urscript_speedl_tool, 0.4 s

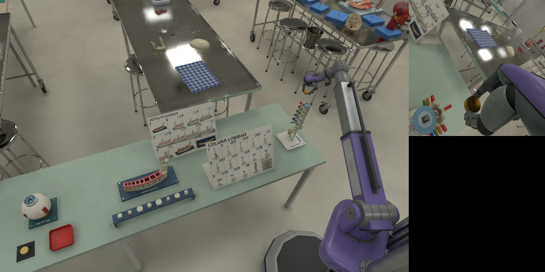R 634 995 1206, 0 100 0, -80 0 60, 9, tips 15 25 122, 15 64 122, 7 33 70, -8 29 64, -17 31 57. Base. Camera 1390, 2 76 65, 100 -3 0

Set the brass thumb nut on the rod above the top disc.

speedl(in_tool([0.018, -0.017, 0.003, 0.00, 0.00, 0.00]), a=5)
rq_move(255)
set_thumb([0.000, 0.000, 0.000])
set_index([0.000, 0.000, 0.000])
set_middle([0.000, 0.000, 0.000])
set_ring([0.000, 0.000, 0.000])
set_little([0.000, 0.000, 0.000])
set_base([0.000, 0.000, 0.000])
